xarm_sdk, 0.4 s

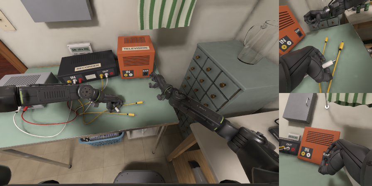R 603 -58 76, 50 66 -56, 74 0 67, 13, tips 14 21 90, 14 58 91, 5 37 62, -8 34 55, -18 33 50. L 450 124 1, -29 -24 -93, -64 77 0, 13, tips 14 -21 90, 14 -57 91, 5 -37 62, -8 -34 55, -18 -33 50. Base. Head 0 50. Camera 129 0 529, 64 0 -77, 0 -100 0
right.set_servo_cartesian([603.2, -58.2, 76.3, 130.0, -29.2, 120.3])
right.set_gripper_position(142)
right.move_thumb(14.5, 21.2, 90.2)
right.move_index(14.4, 57.6, 91.3)
right.move_middle(4.8, 36.9, 62.2)
right.move_ring(-8.0, 33.6, 55.1)
right.move_little(-17.8, 32.9, 49.9)
left.set_servo_cartesian([449.9, 124.1, 1.0, 179.9, -22.1, -140.3])
left.set_gripper_position(142)
left.move_thumb(14.2, -20.9, 90.0)
left.move_index(14.4, -57.2, 91.4)
left.move_middle(5.0, -36.8, 62.1)
left.move_ring(-7.9, -34.1, 55.2)
left.move_little(-18.0, -32.5, 49.6)
base.move(0.0, 0.0, 0.0)
head.move(-0.1, 50.0)

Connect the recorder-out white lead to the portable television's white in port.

right.set_gripper_position(147)
right.move_thumb(14.9, 21.0, 90.1)
right.move_index(14.4, 57.5, 91.3)
right.move_middle(4.7, 37.0, 62.4)
right.move_ring(-8.1, 33.5, 54.5)
right.move_little(-17.5, 33.0, 49.2)
left.set_servo_cartesian([449.6, 124.3, -0.8, 179.9, -22.0, -140.3])
left.set_gripper_position(70)
left.move_thumb(14.2, -25.9, 90.0)
left.move_index(14.4, -52.2, 91.4)
left.move_middle(5.0, -36.8, 62.2)
left.move_ring(-7.9, -34.2, 55.3)
left.move_little(-17.9, -32.5, 49.7)
base.move(-0.3, 0.1, 0.0)
head.move(0.0, 50.0)
